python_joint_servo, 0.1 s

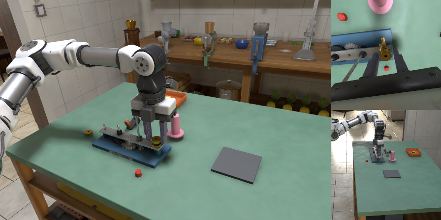R joints -23 107 80 118 71 91 -93, 561 -259 71, 1 1 -100, -6 -100 -1, 35. Torso joints 568. Base. Camera 51 -495 458, 82 33 -47, 34 -94 -6
arm.servo_j([-0.397, 1.867, 1.396, 2.061, 1.235, 1.588, -1.631])
arm.gripper.move(0.035)
torso.move(0.568)
base.move(0.000, 0.000, 0.000)

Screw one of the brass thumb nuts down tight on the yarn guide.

arm.servo_j([-0.406, 1.911, 1.420, 2.059, 1.204, 1.544, -2.124])
